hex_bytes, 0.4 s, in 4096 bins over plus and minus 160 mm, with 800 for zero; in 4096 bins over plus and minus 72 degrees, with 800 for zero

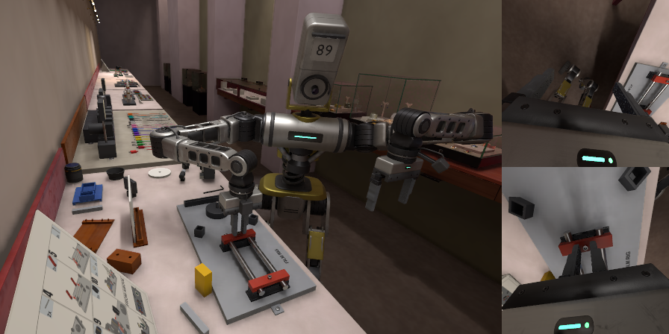R -3 464 645, 0 100 0, 90 0 44, 18. L 376 323 606, 0 100 0, -91 0 -41, 110. Base. Camera 1354, 3 38 92, 100 -7 0

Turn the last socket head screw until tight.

8008008007FE7FE719FF0800800800800800800000800800800
